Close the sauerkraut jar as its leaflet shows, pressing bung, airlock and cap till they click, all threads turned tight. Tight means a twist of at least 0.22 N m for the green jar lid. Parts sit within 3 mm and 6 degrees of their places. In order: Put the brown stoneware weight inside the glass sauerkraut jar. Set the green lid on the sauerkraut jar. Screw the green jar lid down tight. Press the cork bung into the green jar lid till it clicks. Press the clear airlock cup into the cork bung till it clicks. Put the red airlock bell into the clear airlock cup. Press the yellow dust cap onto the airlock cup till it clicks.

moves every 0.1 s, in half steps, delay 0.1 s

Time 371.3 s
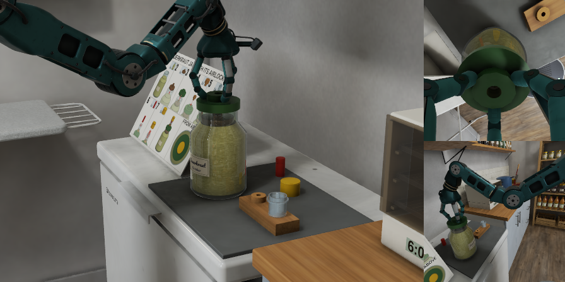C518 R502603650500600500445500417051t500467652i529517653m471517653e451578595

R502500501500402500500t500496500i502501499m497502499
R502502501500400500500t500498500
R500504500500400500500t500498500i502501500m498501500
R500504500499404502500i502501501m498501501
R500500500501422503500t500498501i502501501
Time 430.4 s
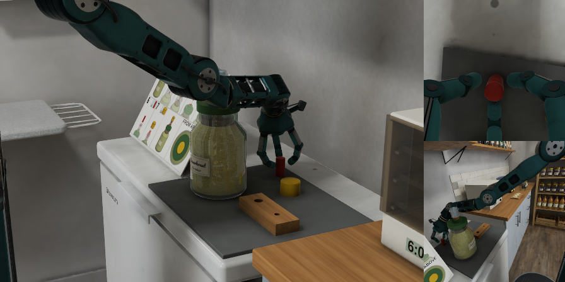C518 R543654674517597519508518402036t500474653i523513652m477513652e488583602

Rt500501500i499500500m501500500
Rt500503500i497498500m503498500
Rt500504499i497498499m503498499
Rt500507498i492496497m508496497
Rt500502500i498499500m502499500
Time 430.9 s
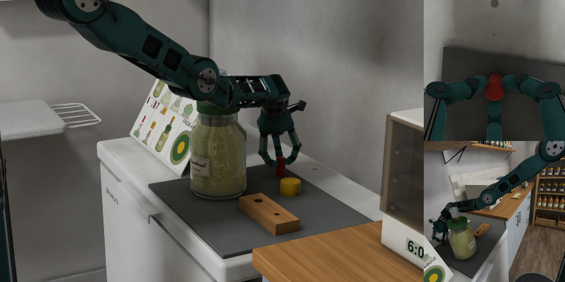C518 R543654674517597519508518402023t500481652i517510652m482510652e488583602

Rt500502500i498499500m502499500
Rt500505498i494496497m506496497
Rt500506497i492496496m508496496
Rt500507497m508495496
Rt500506498
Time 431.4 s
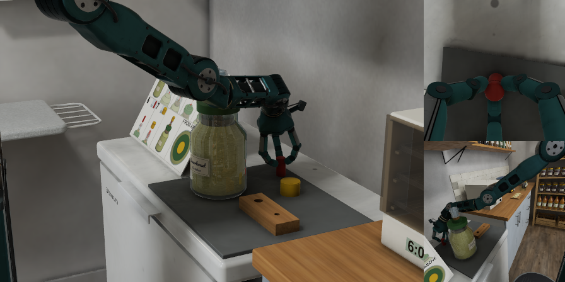C518 R543654674517597519508518402020t500482652i516509651m484510652e488583602

hold
hold
R500496500
R500484500e501482502
R500468500e501462502
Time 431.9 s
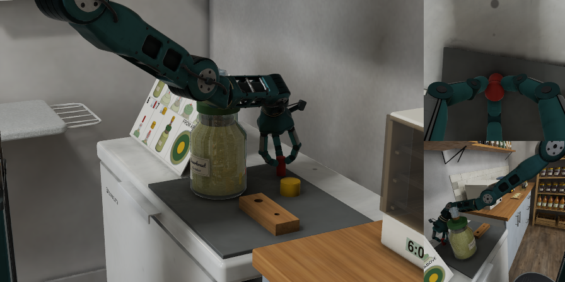C518 R543653674517597519508518402020t500482652i516509651m484509652e488583602

R500452500e500456500
R498444499e497462497
R498446499e497462497
R498456499e500458500
R500458500e500456500
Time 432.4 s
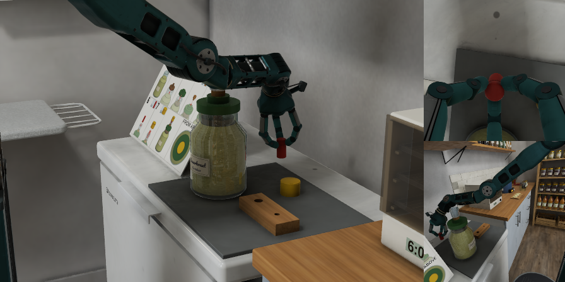C518 R543640674517597519508518402020t500482652i516509651m484509652e488572602

R500456500e500456500
R500464500e503450503
R500482500e505460504
R500494500e503482503
hold
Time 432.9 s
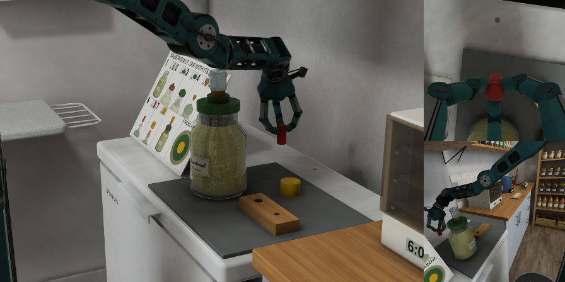C518 R542632674516597519508518402020t500482652i516509651m484509652e488560602

hold
hold
R500496500
R497484497
R492468492499500502500
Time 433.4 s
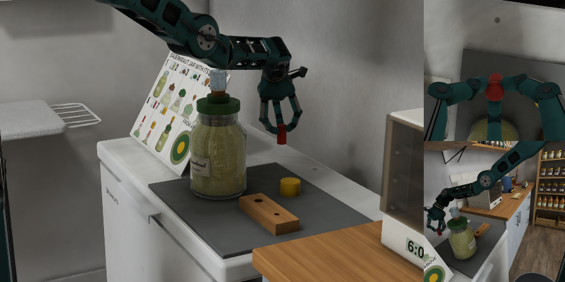C518 R543631674517597519508518402020t500482652i516509651m484509652e488560602

R483444485499502504500
R477424479497506503500
R472410473497508503500
R468404472497508503500
R464402473498508501500
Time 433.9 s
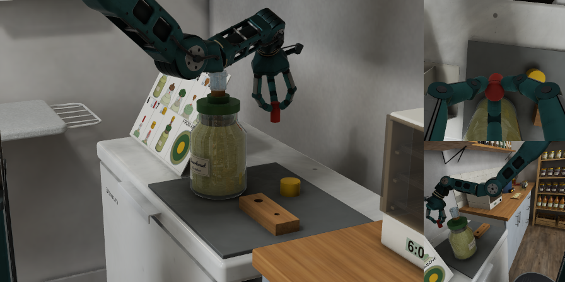C518 R537613669515597517503517402020t500482652i516509651m484509652e482570597

R460404472498508501500
R456408471496510501500
R452408470496512499500
R444412470498514499500
R438418468500514500500
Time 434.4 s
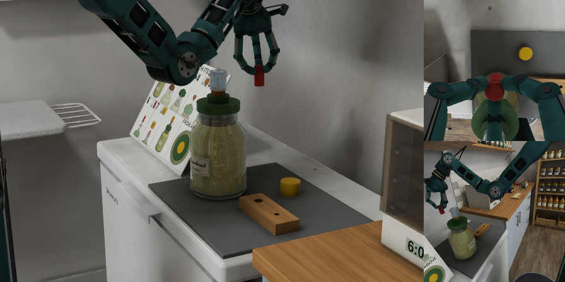C518 R525587661517597514494515401020t500482652i516509651m484509652e478573597

R431426466501516498500
R426436467501520498500
R428458469501522498500
R433480471501522498500
R453500481500516500500
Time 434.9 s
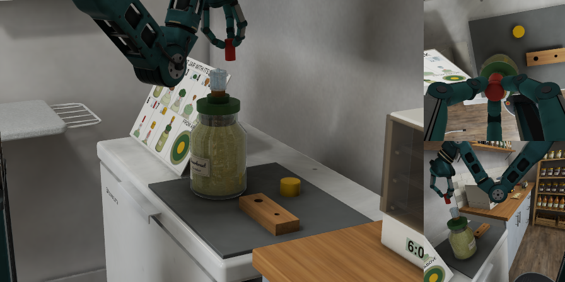C518 R507571652522597513477518404020t500482652i516509651m484509652e471575600

R476510491500508500500
R491510495500504500500
hold
hold
hold
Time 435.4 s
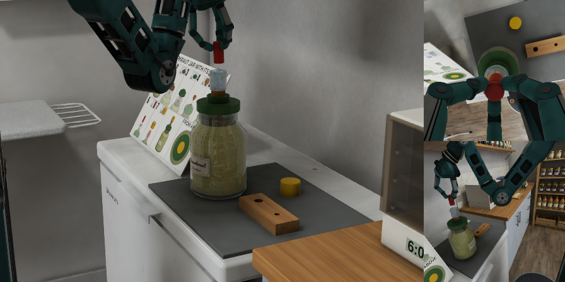C518 R502573649523597512471518406020t500482652i516509651m484509652e466578599

R499506502497500503500
R499512502496500505500
R499522502498500506500
R501530502
R502532501
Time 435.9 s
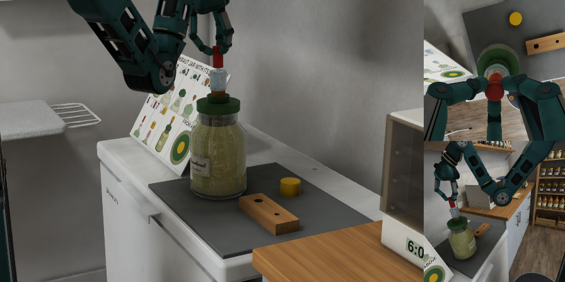C518 R501576650519598510470516406020t500482652i516509651m484509652e466578599

R501532498
R498530499
R498524499
R500518500
R502510501
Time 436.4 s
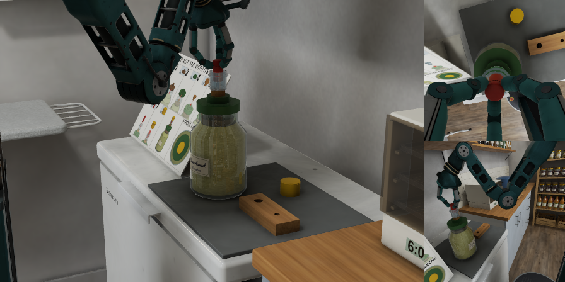C518 R501584650519598510470516406020t500482652i516509651m484509652e463583594

hold
hold
hold
Rt500503499i497498499m504498499
R498498499t500499500i499500500m501500500
R500496500i501500500m499500500
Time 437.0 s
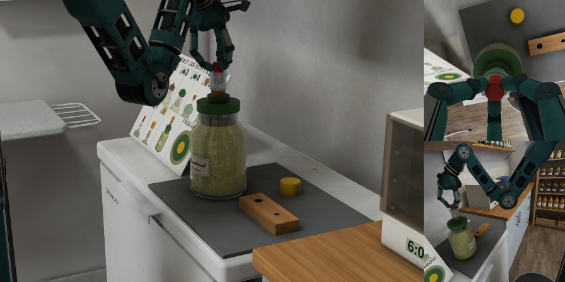C518 R502585650519598510470516406021t500482652i516509651m483510652e462583593

R500494500t500498500i501501500m499501500
R500490500t500498500i502501500m498501500
R502484499499500502500t500497500i503501500m497501500
R515470492499502504500t500491500i508505500m492504500
R530462483501506504500t500486500i512507500m488507500
